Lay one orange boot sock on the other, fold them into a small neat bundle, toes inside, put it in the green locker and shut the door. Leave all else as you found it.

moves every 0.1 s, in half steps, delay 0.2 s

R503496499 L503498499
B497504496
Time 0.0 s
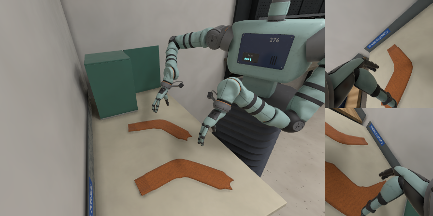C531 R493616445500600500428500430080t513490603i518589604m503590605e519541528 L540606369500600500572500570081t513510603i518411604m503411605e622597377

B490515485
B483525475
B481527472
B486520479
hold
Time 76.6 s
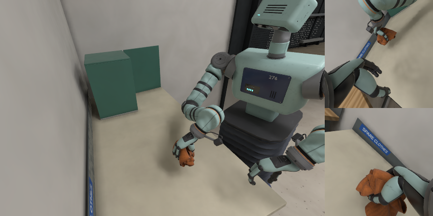C531 R515624359496600499402496480021t512517604i518551605m503552606e531611433 L572615326495600500600505494040t513487605i518434605m503434605e668576303

Rt500502500i500499500
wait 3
Ri500498500m500499499
B500499499
B499497497
Rt500502500m500499500 B499496496
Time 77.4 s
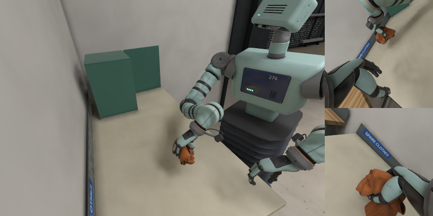C531 R515623359495600499403495475020t512518604i518551606m503551605e530610434 L572615326495600500600505494040t513487605i518434605m503434605e668576303

B499495495
B499493494
R501496503m500498500 B499491493
B499491492
Rt500503500 B499491491
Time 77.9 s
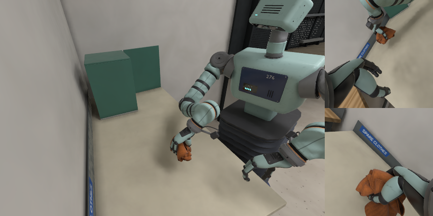C531 R512623364495600499403495476020t512518605i518550606m503550606e528610438 L569615330495600500600505492040t513487605i518434605m503434605e665576304

B499490491
Ri500498500 B498490491
B498490492
Ri500497499m500498499 B499491492
Rt500503499 B499492492
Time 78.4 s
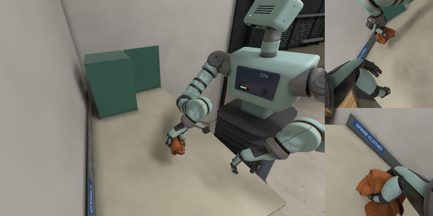C531 R507623373495600499402495480018t513519605i518550606m503550606e526610446 L563615337495600500599505489040t513487605i518434605m503434605e658576308

B499492493
B499493495
Rt500503500 B499495496
B500497497
hold
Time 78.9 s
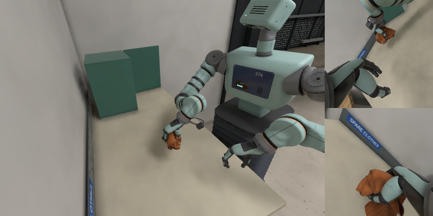C531 R503622380495600499402495482017t513519604i518549605m503549605e524610453 L558615342495600500599505487040t513487605i518434605m503434605e652576311

B499496496
B498487488
B496474477
B493461466
B491451456
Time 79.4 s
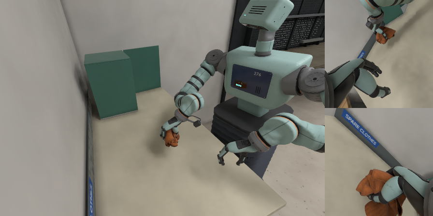C531 R500622386495600500401495485017t512519605i518549605m503549605e523610458 L554616347494600501599506484040t513487605i518434605m503434605e647576313

B490445450
B490442448
B490443449
B491447453
B492455460
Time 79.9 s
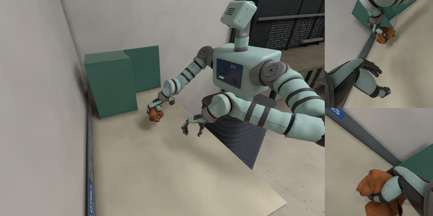C531 R480623438495600500400495503017t512519605i518549605m503549605e516610500 L526615390495600501594505466040t513487605i518434605m503434605e615576336

B494466470
B497479482
B499492493
hold
hold
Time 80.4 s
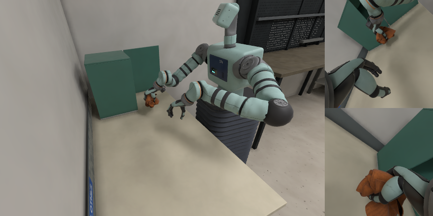C531 R473622472495600500401495514017t512519605i518549605m503549605e516610533 L512615420495600501590505456040t513487605i518434605m503434605e592576358

hold
hold
hold
hold
hold
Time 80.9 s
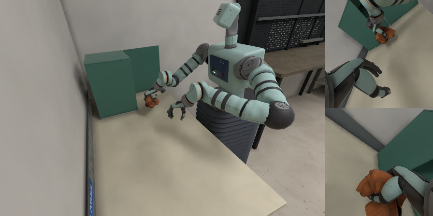C531 R473622471495600500401495514017t512519605i518549605m503549605e516610534 L513615418495600502590505456040t513487605i518434605m503434605e592576359

hold
hold
hold
R497498519500494500500
R490500541499486502500
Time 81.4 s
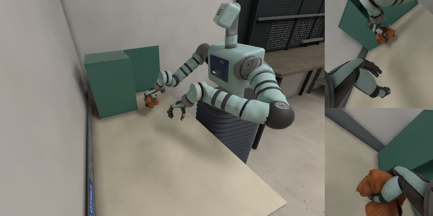C531 R473622470495600501401495514017t512519605i518549605m503549605e516610534 L513615418495600502590505456040t513487605i518434605m503434605e592576359

R480502566499476502500
R473502585499470502500
R471502596499466502500
R469504597499464502500e509468628
R469504597499464504500e521464621
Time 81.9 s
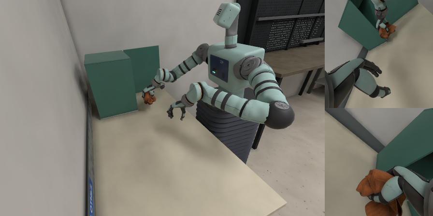C531 R468624486493600499400493494017t512519605i518549605m503549605e513607552 L513615418495600502590505456040t513487605i518434605m503434605e592576359

R468504596498464503500
R459506591499466502500
R448506583499470502500
R433508561498478503500
R421510539499488504500
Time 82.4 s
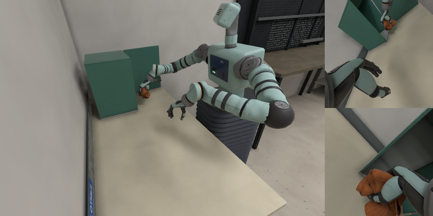C531 R456626514492600496409491460017t513519605i518549605m503549605e520596587 L513615418495600502590505456040t513487605i518434605m503434605e592576359

R415508513499498504500
R416508493498506503500
R417508481499512502500
R419508473501514503500
R421508472499512504500
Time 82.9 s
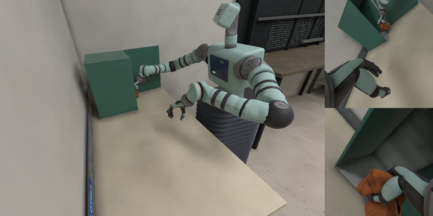C531 R432630517490599494409489459017t513519605i518549605m503549605e514595578 L513615418495600502590505456040t513487605i518434605m503434605e592576359

R422508473499512504500
R427512473501514503500
R436518474501512503500
R460526481
R485534490502504504500
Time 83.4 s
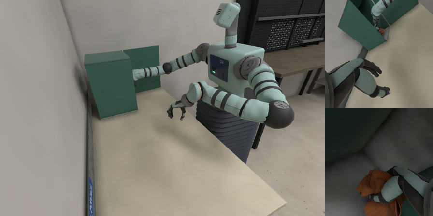C531 R412633512488599495406487469017t513519605i518549605m503549605e505592559 L513615418495600502590505456040t513487605i518434605m503434605e592576359

R499528494
R505518496
R504508498
hold
hold
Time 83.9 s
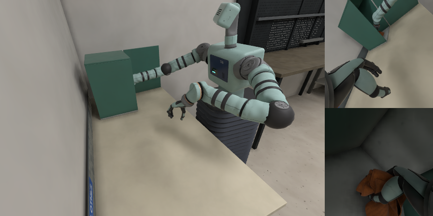C531 R408641510487599496405486471017t512519605i518549605m503549605e503590548 L513615418495600502590505456040t513487605i518434605m503434605e592576359

R504496501
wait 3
Rt500496501i500506501m500506501
Rt500477500i501532500m500532501
Rt500457490i500551491m500551492
Rt500457486i500553484m500553485
